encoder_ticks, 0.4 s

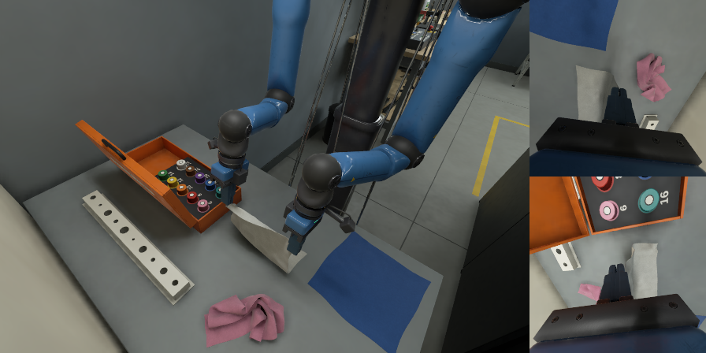R joints -16 -1 111 -3 -99 -75, 453 -121 153, 20 0 -98, -98 0 -20, 1. L joints -17 -1 110 -3 -99 -73, 454 113 149, 20 0 -98, 98 0 20, 2. Torso joints 845. Base. Camera 772 252 701, -58 -44 -69, -63 77 4
1865,2038,3314,2012,917,1199,1,1851,2040,3304,2010,926,1213,2,845,0,0,2048

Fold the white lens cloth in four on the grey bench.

1876,2079,3222,2016,957,1190,0,1863,2082,3211,2012,965,1203,0,845,0,0,2048
